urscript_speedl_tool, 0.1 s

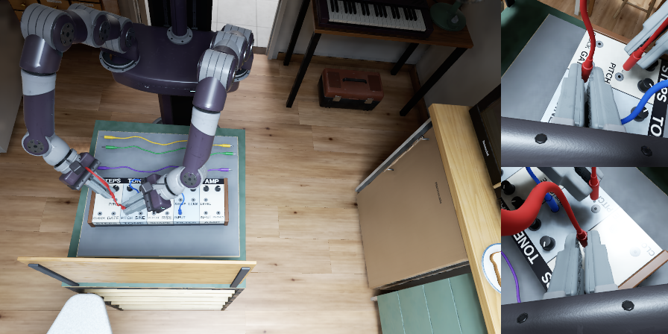R -270 1008 384, 66 67 -33, -45 1 -89, 9. L -206 1009 342, -79 55 -26, -31 0 95, 9. Base. Camera 1111, 12 89 43, 99 -14 0

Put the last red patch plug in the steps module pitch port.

speedl(in_tool([0.000, 0.000, 0.000, 0.00, 0.00, 0.00]), a=5) # right
rq_move(255) # right
speedl(in_tool([-0.001, 0.008, 0.002, 0.00, 0.00, 0.00]), a=5) # left
rq_move(255) # left
set_base([0.000, 0.000, 0.00])
